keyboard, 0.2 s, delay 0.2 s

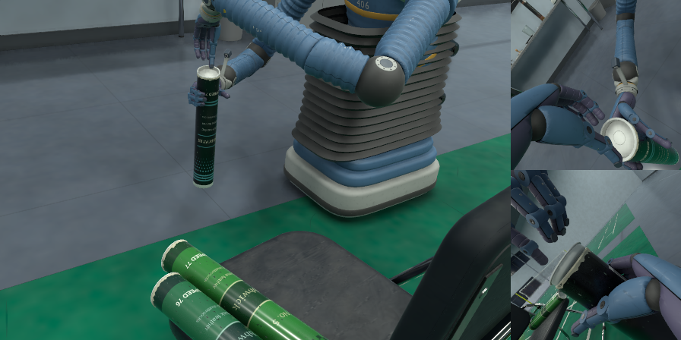R -81 579 1436, 38 -7 -92, -92 4 -38, 57, tips 11 10 147, 23 83 141, 8 80 142, -9 85 138. L -105 474 1452, -4 100 0, 30 1 -95, 53, tips 15 -8 144, 23 -75 142, 6 -75 142, -10 -76 137. Camera 1080, 3 50 86, 100 -7 0

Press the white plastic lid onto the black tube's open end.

R> x14 L> f4 k1 e5 x1
